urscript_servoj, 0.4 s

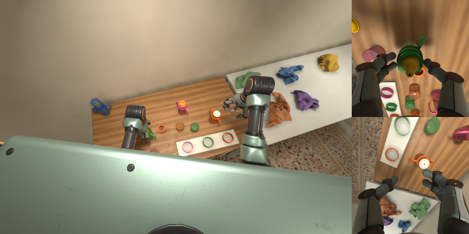R joints 10 3 106 4 -112 -49, 468 -246 249, 7 2 -100, 64 77 6, 51, tips 0 -35 145, 12 33 146, -12 34 146. L joints -11 -5 103 -6 -92 -166, 353 214 112, -1 1 -100, 97 26 -1, 58, tips 0 37 145, 12 -38 147, -12 -37 146. Torso joints 930. Base. Camera 113 7 874, 42 5 -91, 12 -99 0
servoj([0.1666, 0.0474, 1.8531, 0.0719, -1.9491, -0.8573]) # right
rq_move(152) # right
set_thumb([0.000, -0.035, 0.145]) # right
set_index([0.012, 0.033, 0.146]) # right
set_middle([-0.012, 0.034, 0.146]) # right
servoj([-0.1970, -0.0906, 1.8040, -0.0963, -1.6138, -2.8982]) # left
rq_move(139) # left
set_thumb([0.000, 0.037, 0.145]) # left
set_index([0.012, -0.038, 0.147]) # left
set_middle([-0.012, -0.037, 0.146]) # left
set_torso([0.930])
set_base([0.000, 0.000, 0.0000])

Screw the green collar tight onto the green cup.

servoj([0.1664, 0.0480, 1.8520, 0.0725, -1.9477, -0.8572]) # right
rq_move(151) # right
set_index([0.012, 0.034, 0.146]) # right
servoj([-0.2018, -0.0842, 1.8111, -0.0842, -1.6103, -2.0762]) # left
rq_move(113) # left
set_thumb([0.000, 0.044, 0.145]) # left
set_index([0.012, -0.043, 0.147]) # left
set_middle([-0.012, -0.043, 0.146]) # left
set_base([0.000, 0.000, 0.0003])
